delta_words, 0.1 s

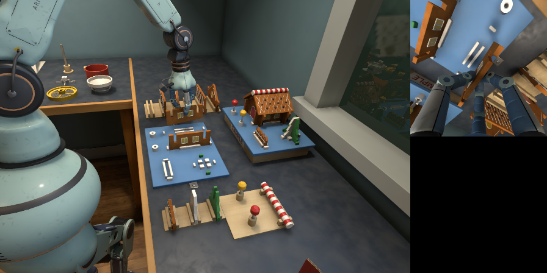R -52 445 778, 8 100 -5, -38 8 92, 4, tips 0 -14 147, 6 5 145, -6 5 145. Base. Camera 532, 3 58 81, 100 -5 0

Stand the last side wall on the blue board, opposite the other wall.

R down 7 near 24 cw 6 close 4t500514493i487490491m512491492
